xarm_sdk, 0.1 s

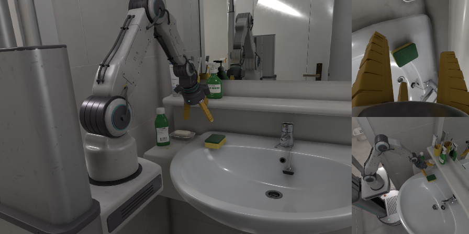R 573 -33 1002, 50 -3 -86, 86 -2 50, 98. Camera -438 -497 1308, 83 49 -27, 49 -87 -6
arm.set_servo_cartesian([573.4, -32.8, 1002.0, 149.9, 1.1, 88.2])
arm.set_gripper_position(830)

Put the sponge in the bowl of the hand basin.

arm.set_servo_cartesian([582.8, -64.3, 966.8, 152.2, 3.1, 89.3])
arm.set_gripper_position(834)
